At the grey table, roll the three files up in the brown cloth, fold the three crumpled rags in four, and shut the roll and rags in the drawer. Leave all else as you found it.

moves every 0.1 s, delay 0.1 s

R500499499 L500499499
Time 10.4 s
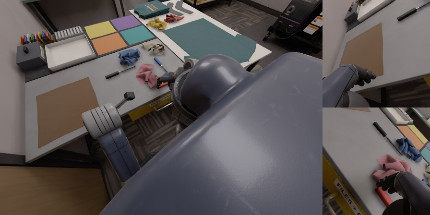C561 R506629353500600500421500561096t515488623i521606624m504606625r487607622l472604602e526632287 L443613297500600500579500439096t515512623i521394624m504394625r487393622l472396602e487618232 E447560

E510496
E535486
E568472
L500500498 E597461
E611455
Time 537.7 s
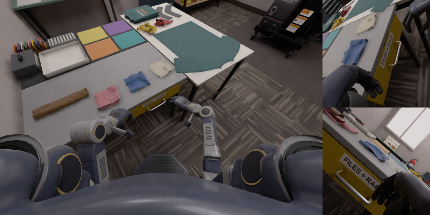C560 R518661344468590531435456562033t515523625i521571625m504571625r487572622l472573609e548632238 L456631303500600500477500403025t515473624i524434625m507433625r490460566l478460559e452626217 E500560

hold
R501500500
L501500500
hold
L500499499
hold
R499499499
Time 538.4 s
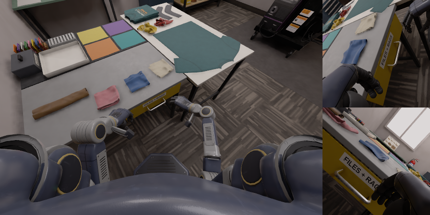C560 R519661344468590531435456562033t515523625i521571625m504571625r487572622l472573609e548632239 L456631303500600500477500403025t515473624i524434625m507433625r490460566l478460559e452626217 E500560

R497500499
R494502499
R488504499
R483504499
R479506499 L500500499
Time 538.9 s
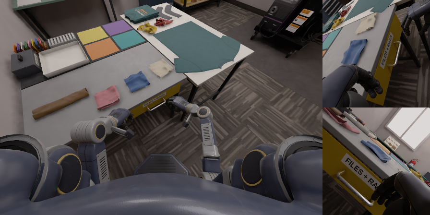C560 R515662344468590531435456561033t515523625i521571625m504571625r487572622l472573609e548632238 L456631303500600500477500403025t515473624i524434625m507433625r490460566l478460559e452626217 E500560

R476507499501501501500
R475508499
R476509499501501501500
R477511500501502501500
R479512501502503501500
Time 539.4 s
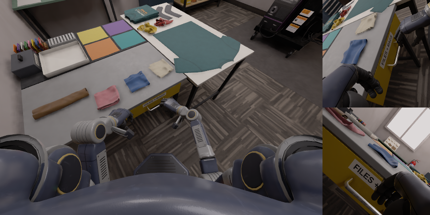C560 R502667344468589532436454562033t515523625i521571625m504571625r487572622l472573609e549632238 L456631303500600500477500403025t515473624i524434625m507433625r490460566l478460559e452626217 E500560

R482512501502503501500
R484511500502502501500
R489508500
R494505500501501500500
R497502499
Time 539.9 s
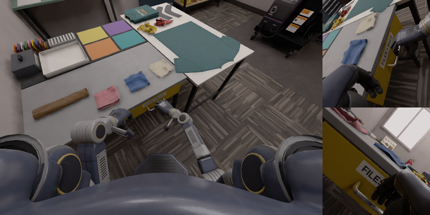C560 R493673345468588536439452563033t515523625i521571625m504571625r487572622l472573609e551632239 L456632303500600500477500403025t515473624i524434625m507433625r490460566l478460559e452626217 E500560

hold
R500499499
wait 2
R499500500
R499500501
R499501502500501501500
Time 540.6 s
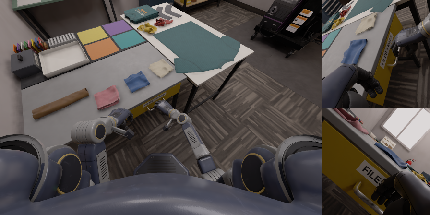C560 R493673345468588536440452563033t515523625i521571625m504571625r487572622l472573609e551632240 L456631303500600500477500403025t515473624i524434625m507433625r490460566l478460559e452626217 E500560

R499502503
R498503504
R498503504
R498502503501501500500
R498502503
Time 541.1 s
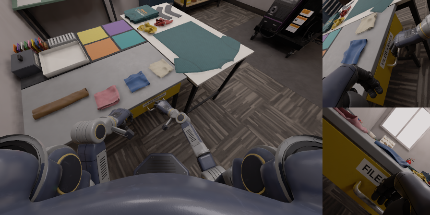C560 R492675347468587536441451564033t515523625i521571625m504571625r487572622l472573609e552632242 L456631303500600500477500403025t515473624i524434625m507433625r490460566l478460559e452626217 E500560

R498502503
R498502504500501501500
R498502503
R498502503501501500500
R498502503
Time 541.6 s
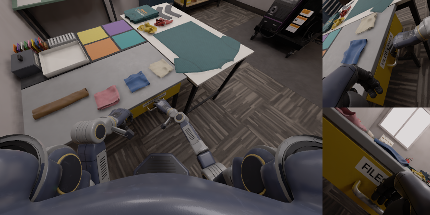C560 R491676350468587537442450565033t515523625i521571625m504571625r487572622l472573609e553632245 L456632303500600500477500403025t515473624i524434625m507433625r490460566l478460559e452626217 E500560

R498503503
R498503503
R498502504501501501500
R499502504
R499502503
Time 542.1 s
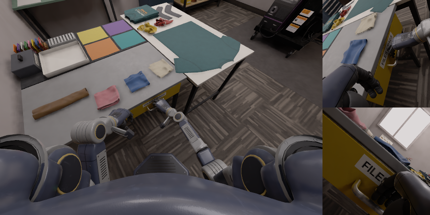C560 R489678352468586539443449565033t515523625i521571625m504571625r487572622l472573609e553632248 L456632303500600500477500403025t515473624i524434625m507433625r490460566l478460559e452626217 E500560

R498501502
hold
Rm500501500
R500500500
Rm500502500
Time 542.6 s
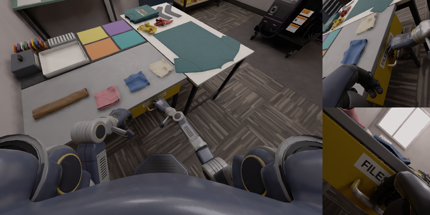C560 R489679353468586539444449565033t515523625i521571625m504570625r487572622l472573609e554632250 L456631303500600500477500403025t515473624i524434625m507433625r490460566l478460559e452626217 E500560

hold
R500499499500501501500t500506500i500496500m500496500r500494500l500495500
R500499499501502501500
R501499499502503501500t500505500i500496500m500496500r500494499l500495500
R501499499502503502500t500505500i500496500m500496500r500494500l500495500
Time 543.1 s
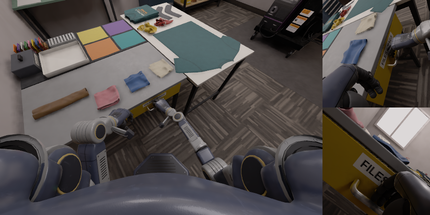C560 R489679354468585541445448565024t515528625i521567625m504566625r487567622l472569609e554632249 L456632303500600500477500403025t515473624i524434625m507433625r490460566l478460559e452626217 E500560

R501499499501503502500t499504500i500496500m500496500r500495500l500495500
R501500499501503502500t499504500i500495500m500496500r500495500l500495500
R500499499502503502500t500505500i500495500m500496500r500494500l500495500
R501499499502503502500t500505500i500495500m500496500r500494500l500495500
R501499499502503501500t500505500i500495500m500495500r500494500l500495500
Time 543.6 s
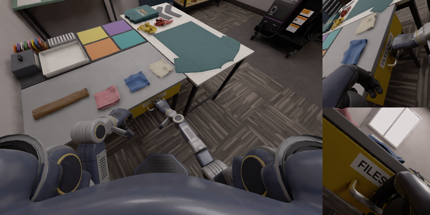C560 R489678354467583545451444567011t515534625i521560625m504560625r487558622l472561609e553632247 L456631303500600500477500403025t515473624i524434625m507433625r490460566l478460559e452626217 E500560

Rt500505500i500495500m500495500r500499499l500495500
Rt500501500i500495500m500495500l501495500
Rt500503499i500498500m500499500r501497499l501496500
Rt501515494i500493497m500497498r501496499l501499500
Rt503526488i499488494m500495496r501495498l500498499
Rt504531485i499485493m500492496r500494497
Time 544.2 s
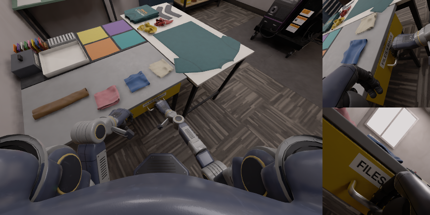C560 R489678354467582547453443567003t515538625i521556626m504556626r488557622l472555610e553632246 L456632303500600500477500403025t515473624i524434625m507433625r490460566l478460559e452626217 E500560

hold
Rm501493497
Rt503529486r501495498
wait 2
R503498497
R504498495
R504498494
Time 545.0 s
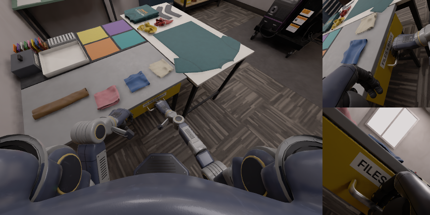C560 R490679353468582547452443567000t515540624i522554625m504554625r487557622l472555609e553632246 L456631303500600500477500403025t515473624i524434625m507433625r490460566l478460559e452626216 E500560

R504498494
R504498495
R504498495
R505498494
R505498494
